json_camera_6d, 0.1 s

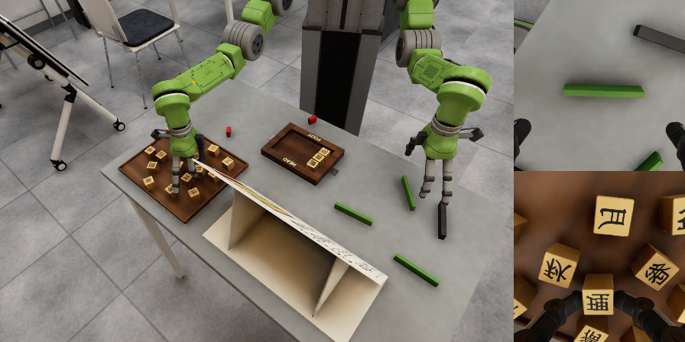R -183 -10 989, 7 63 77, 17 -77 62, 126, tips 18 -98 132, 18 104 128, -18 18 147, -18 -20 148. L 417 1 856, 6 63 77, -2 77 -63, 126, tips 18 99 131, 18 -104 128, -18 -67 147, -18 67 147. Base. Camera 782, -6 -63 -77
{"right": {"position": [-0.183, -0.010, 0.989], "rotation": [-0.984, -0.088, 0.158, 0.167, -0.769, 0.617], "gripper": 0.126, "thumb": [0.018, -0.098, 0.132], "index": [0.018, 0.104, 0.128], "middle": [-0.018, 0.018, 0.147], "ring": [-0.018, -0.020, 0.148]}, "left": {"position": [0.417, 0.001, 0.856], "rotation": [0.998, -0.024, -0.063, -0.022, 0.773, -0.634], "gripper": 0.126, "thumb": [0.018, 0.099, 0.131], "index": [0.018, -0.104, 0.128], "middle": [-0.018, -0.067, 0.147], "ring": [-0.018, 0.067, 0.147]}, "base": [0.000, 0.000, 0.000]}

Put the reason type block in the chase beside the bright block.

{"right": {"position": [-0.184, -0.025, 0.971], "rotation": [-0.983, -0.091, 0.160, 0.171, -0.769, 0.616], "gripper": 0.126, "thumb": [0.018, -0.098, 0.132], "index": [0.018, 0.104, 0.128], "middle": [-0.018, 0.011, 0.145], "ring": [-0.018, -0.012, 0.146]}, "left": {"position": [0.417, 0.001, 0.856], "rotation": [0.998, -0.023, -0.063, -0.022, 0.772, -0.635], "gripper": 0.126, "thumb": [0.018, 0.099, 0.131], "index": [0.018, -0.103, 0.128], "middle": [-0.018, -0.068, 0.146], "ring": [-0.018, 0.068, 0.146]}, "base": [0.000, 0.000, 0.000]}
